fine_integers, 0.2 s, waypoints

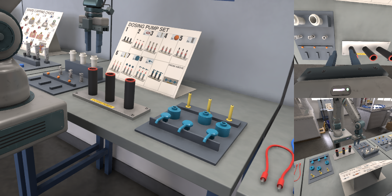R 467 91 165, -1 1 -100, 8 -100 -1, 40. Base. Camera -199 -610 339, 78 51 -36, 57 -82 8
46680,9072,16530,-31326,-1334,176,4042,0,0,0

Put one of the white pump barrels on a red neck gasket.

53796,16172,16310,-31239,-3049,121,3968,33,-2,7
